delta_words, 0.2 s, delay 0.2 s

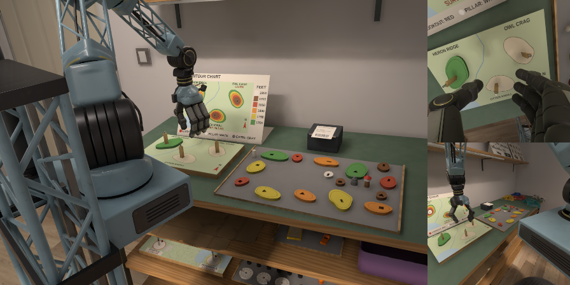R -139 523 1299, 0 100 0, 67 0 -74, 64, tips 0 -45 176, 30 43 178, 0 42 178, -30 42 178. Base. Camera 661, -4 42 91, 100 9 0

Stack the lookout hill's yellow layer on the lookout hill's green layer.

R right 100 near 82 ccw 9 open 1t500500500m500500500r500500500 B500500500
